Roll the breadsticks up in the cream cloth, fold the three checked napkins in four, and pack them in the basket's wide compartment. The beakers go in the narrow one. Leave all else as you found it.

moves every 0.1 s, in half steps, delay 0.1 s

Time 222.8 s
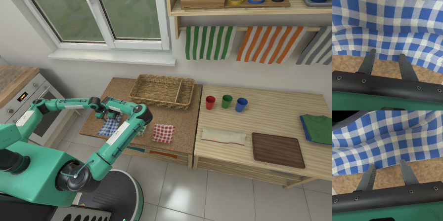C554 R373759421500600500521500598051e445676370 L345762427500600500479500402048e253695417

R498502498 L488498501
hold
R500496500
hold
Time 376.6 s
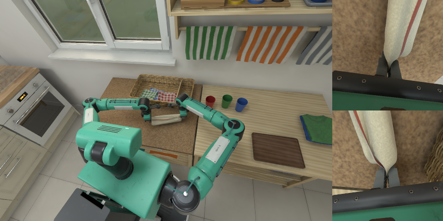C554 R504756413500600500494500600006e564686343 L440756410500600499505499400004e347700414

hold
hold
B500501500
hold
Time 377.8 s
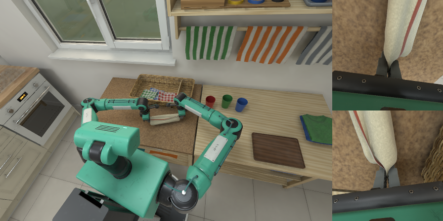C554 R501756414500600500493500600006e561686345 L437756411500600499506499400004e344700414

B499504503
B499504503
B500504502
B500505502
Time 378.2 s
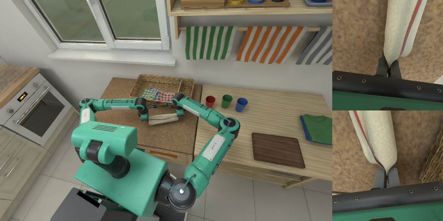C554 R498755415500600500493500600006e559686346 L434756411500600500507500400004e341700413

B499505503
B499505504
B500505504
B500505503
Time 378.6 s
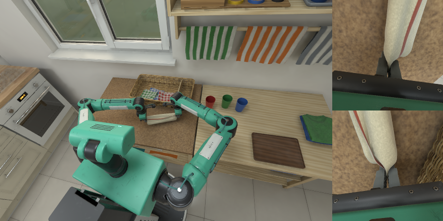C554 R494755417500600500491500600006e556686348 L430756412500600500508500400004e338700413

B499505503
B499506503
B499506503
B499505503
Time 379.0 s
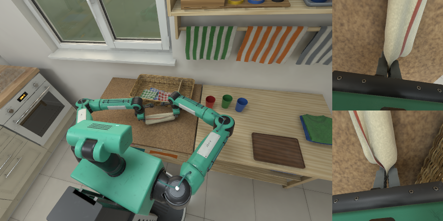C554 R491755418500600500491500600006e553686350 L427756413500600499509499400004e334700413

B500504503
B500505503
B499505503
L500498498 B499504502
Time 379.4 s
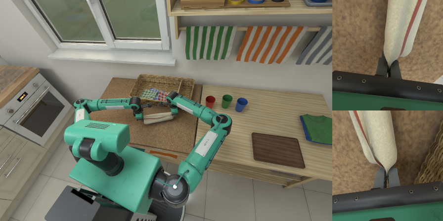C554 R488756419500600500490500599006e550686352 L424756414500600499510499400004e331700413

B500504502
B500504503
B499503502
B499503502
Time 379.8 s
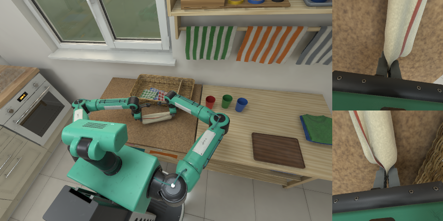C554 R485756420500600500489500599006e548686353 L421756414500600499511499401004e329700413

hold
B500502501
hold
B500502501
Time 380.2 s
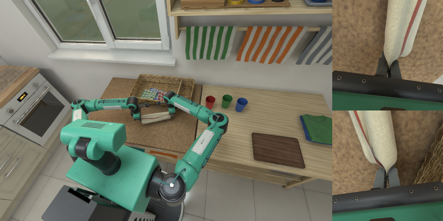C554 R484755421500600500489500599006e547686354 L420756414500600499511499401004e327700413

hold
hold
hold
hold
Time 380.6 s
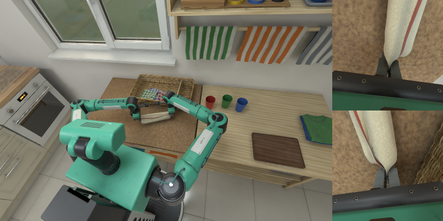C554 R483755421500600500488500599006e547686354 L419756414500600499511499401004e327700413

B500501501
hold
B500502501
B499503501
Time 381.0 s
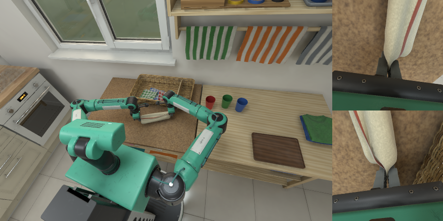C554 R482755421500600500488500599006e546686355 L419756415500600499511499401004e326700412

B499503502
B500503502
B500503502
B499504502
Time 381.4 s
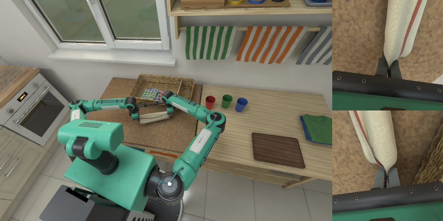C554 R480755422500600500488500599006e544686356 L416756415500600499512499401004e324700412

B499504503
B500504503
B500505503
B499505503
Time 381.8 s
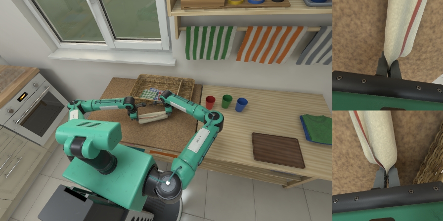C554 R477755423500600500487500599006e542686358 L413756415500600500513500401004e321700412

B499505503
B500505503
B500505503
B499505503
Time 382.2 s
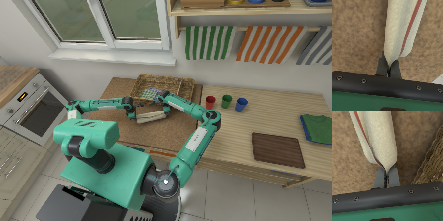C554 R474755424500600500486500599006e539686359 L410756416500600499514499401004e317700412

B499506503
B499506503
B499505503
B500505503
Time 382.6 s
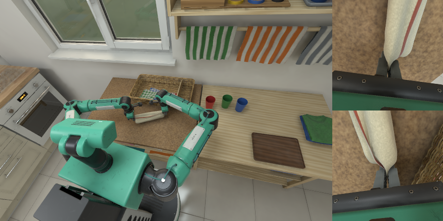C554 R470755425500600500485500599006e536686361 L406756416500600499515499401004e314700411

B500505503
B499504503
B499504503
B500504503
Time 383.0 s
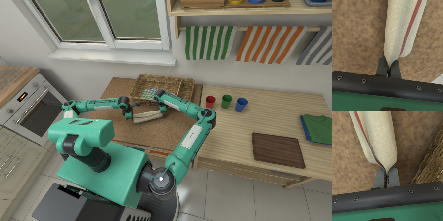C554 R467755426500600500484500599006e533686363 L403756417500600499516499401004e311700411

B500504502
B499504502
B499503502
B500503502
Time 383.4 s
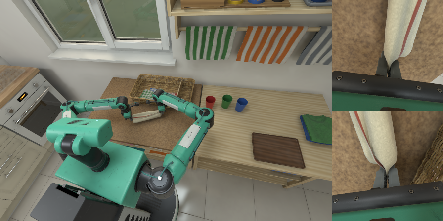C554 R464755427500600500483500599006e531686364 L401756417500600499516499401004e308700410

hold
B500502501
hold
B499501501
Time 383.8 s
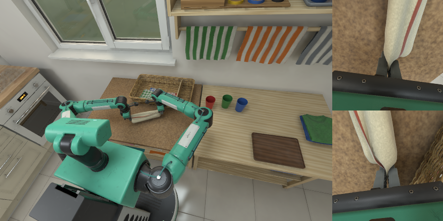C554 R463756428500600500483500599006e530686365 L399756417500600499517499401004e307700410

hold
hold
hold
B500501500
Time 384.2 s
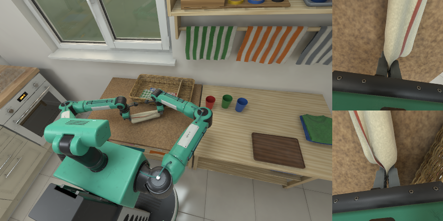C554 R463755427500600500483500599006e530686365 L399756417500600500517499401004e307700410

hold
B500502501
B500503502
B500503502
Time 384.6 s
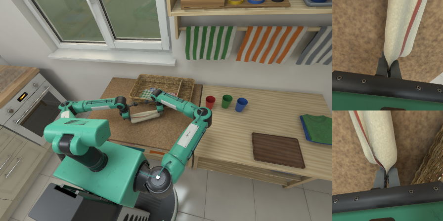C554 R461755428500600500483500598006e529686365 L398756417500600500517500401004e306700410

B500503502
B500503502
B499503502
B499504502
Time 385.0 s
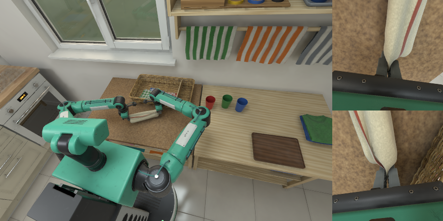C554 R459756429500600500482500598006e527686366 L396756418500600499518499402004e303700410

B500504502
B500504503
B499505503
B499505503
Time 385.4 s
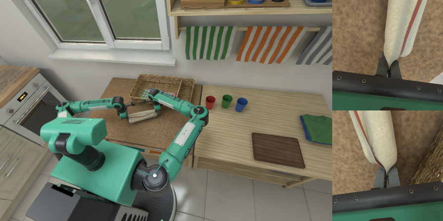C554 R456756429500600500481500598006e524686368 L393756418500600499518499402004e301700409

B499505503
B499505503
B500505503
B500505503
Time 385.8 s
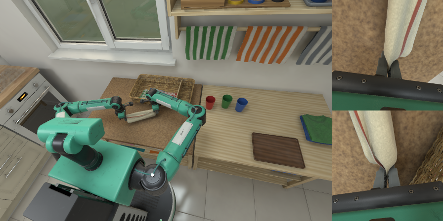C554 R453755430500600500480500598006e521686369 L389756418500600500519500402004e297700409

B499506503
B499506504
B499505504
B500505503
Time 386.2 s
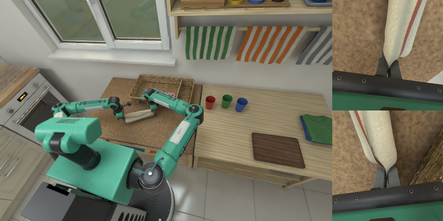C554 R448755431500600500479500598005e518686371 L385756419500600499520499402004e293700408

B500505502
B499504503
B499504503
B500504502
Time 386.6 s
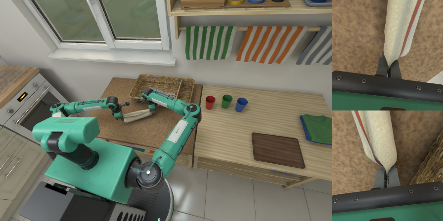C554 R445755432500600500478500598005e515686372 L382756419500600499521499402004e291700408

B500504502
B499504503
B499503502
B500503501
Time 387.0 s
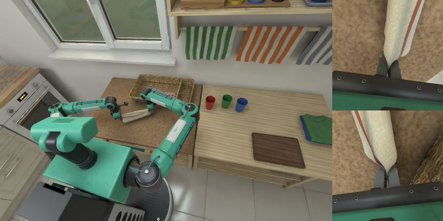C554 R443755433500600500478500597005e513686373 L380756419500600499522499402004e288700407

B500503502
hold
B500501501
hold
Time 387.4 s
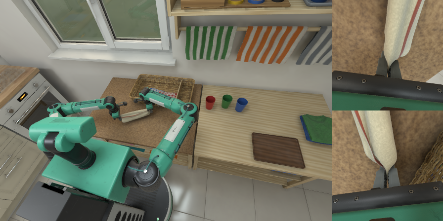C554 R441755433500600500477500597005e512686374 L379756419500600499522499403004e287700407

B500501500
hold
B499502501
hold
